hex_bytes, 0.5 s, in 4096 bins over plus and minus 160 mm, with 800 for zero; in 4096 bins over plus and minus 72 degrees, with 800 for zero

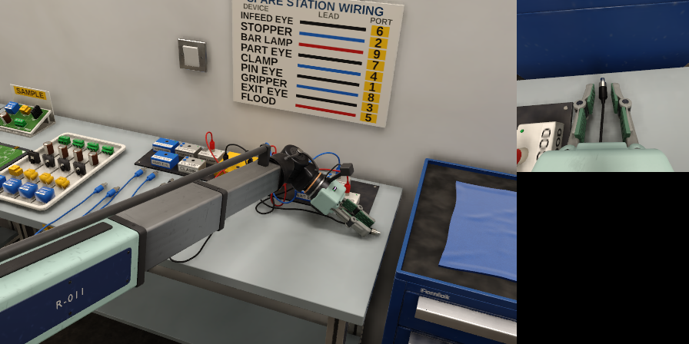R 259 733 977, 78 50 -37, -42 0 -91, 28. Base. Camera 753, 1 52 86, 100 -1 0

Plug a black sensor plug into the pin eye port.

800800800800800800FFF800800800
